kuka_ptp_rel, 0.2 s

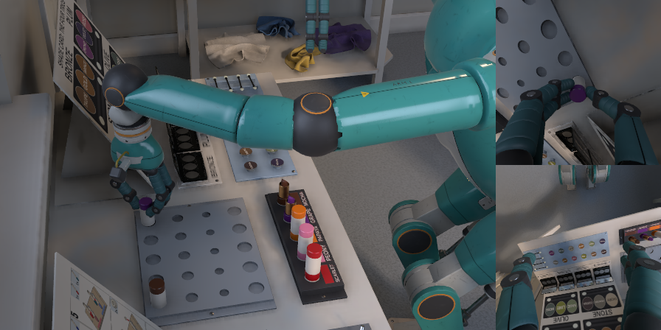R joints 137 55 -65 114 117 -100 4, 385 -49 255, 0 0 -100, 0 100 0, 126, tips 0 -75 146, 12 74 147, -12 74 147. L joints 110 43 -61 43 -101 96 4, 689 224 48, -4 1 -100, 94 -33 -4, 16, tips 0 19 145, 12 -14 146, -12 -16 146. Torso joints 318. Camera 517 1133 816, -1 -80 -60, -100 1 0

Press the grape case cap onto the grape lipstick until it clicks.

R: PTP_REL {A1 0.02, A2 -0.05, A3 -0.01, A4 -0.02, A5 0.00, A6 -0.01, A7 0.03}
L: PTP_REL {A1 -1.35, A2 4.13, A3 0.95, A4 9.45, A5 1.14, A6 1.84, A7 5.05}
L: GRIP(0.5)
